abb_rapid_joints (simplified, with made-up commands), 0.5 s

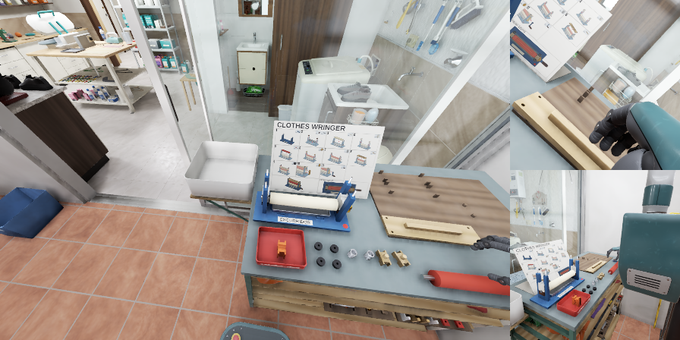R joints 105 113 -122 85 146 -38 -78, 372 -586 122, 33 9 -94, 91 22 35, 55, tips 15 12 124, 21 82 125, 4 82 125, -12 83 122, -27 84 109. Torso joints 795. Base. Camera 130 5 637, 69 10 -72, 14 -99 0
MoveAbsJ [104.8,112.6,-122.0,84.5,146.2,-38.0,-77.8], v10, fine, tool0;
g_MoveTo 55.1;
Set_thumb [15.0,11.7,124.5];
Set_index [21.4,81.7,125.0];
Set_middle [4.3,82.0,124.9];
Set_ring [-12.1,83.0,121.7];
Set_little [-27.3,84.3,109.1];
Set_torso [794.6];
Set_base [0.0,0.0,0.0];

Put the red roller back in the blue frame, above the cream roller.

MoveAbsJ [129.4,117.9,-135.5,68.1,139.1,-42.3,-79.8], v200, fine, tool0;
g_MoveTo 55.6;
Set_thumb [15.4,12.0,124.4];
Set_index [21.3,81.8,124.9];
Set_ring [-12.1,83.1,121.7];
Set_torso [792.9];
Set_base [0.0,-0.2,0.0];
